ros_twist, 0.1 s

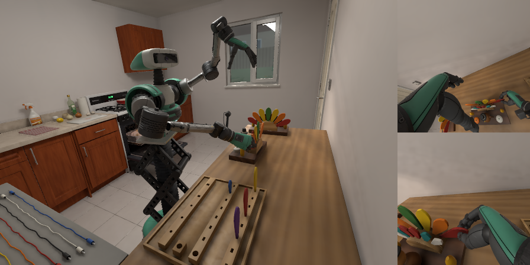R 534 -106 1000, 29 67 -68, 92 -38 1, 0, tips 16 38 124, 24 53 125, 7 54 125, -10 43 56, -22 42 51. L 490 -40 1394, 0 0 -100, -100 0 0, 96, tips 15 12 123, 21 -106 124, 4 -106 125, -13 -107 122, -28 -104 102. Base. Camera 518 -1032 1402, -25 91 -33, 97 24 -8

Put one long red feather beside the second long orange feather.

right_twist: {linear: {x: 0.007, y: 0.017, z: -0.019}, angular: {x: 0.00, y: 0.00, z: 0.00}}
right_gripper: {position: 0.000}
right_thumb: {thumb_x: 0.000, thumb_y: 0.000, thumb_z: 0.000}
right_index: {index_x: 0.000, index_y: 0.000, index_z: 0.000}
right_middle: {middle_x: 0.000, middle_y: 0.000, middle_z: 0.000}
right_ring: {ring_x: 0.000, ring_y: 0.000, ring_z: 0.000}
right_little: {little_x: 0.000, little_y: 0.000, little_z: 0.000}
left_twist: {linear: {x: 0.000, y: 0.000, z: 0.000}, angular: {x: 0.00, y: 0.00, z: 0.00}}
left_gripper: {position: 0.096}
left_thumb: {thumb_x: 0.000, thumb_y: 0.000, thumb_z: 0.000}
left_index: {index_x: 0.000, index_y: 0.000, index_z: 0.000}
left_middle: {middle_x: 0.000, middle_y: 0.000, middle_z: 0.000}
left_ring: {ring_x: 0.000, ring_y: 0.000, ring_z: 0.000}
left_little: {little_x: 0.000, little_y: 0.000, little_z: 0.000}
cmd_vel: {linear: {x: 0.000, y: 0.000}, angular: {z: 0.00}}
